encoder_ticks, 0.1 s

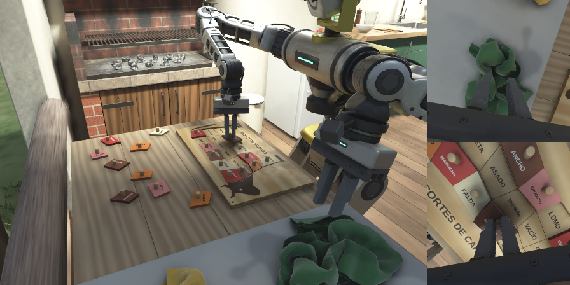R joints 108 41 -121 137 -97 61 19, 287 -113 48, 3 12 -99, 97 -25 0, 11. L joints 130 103 -108 128 -92 100 34, 314 420 173, 25 4 -97, 15 -99 0, 25. Torso joints 388. Base. Camera 613 746 498, -26 -84 -47, -95 30 0
3281,2512,674,3612,948,2740,2268,11,3523,3218,822,3500,1000,3185,2430,25,388,0,0,2048

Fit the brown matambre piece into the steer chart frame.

3276,2510,672,3610,940,2739,2271,7,3523,3218,822,3500,1000,3185,2430,25,388,0,0,2048
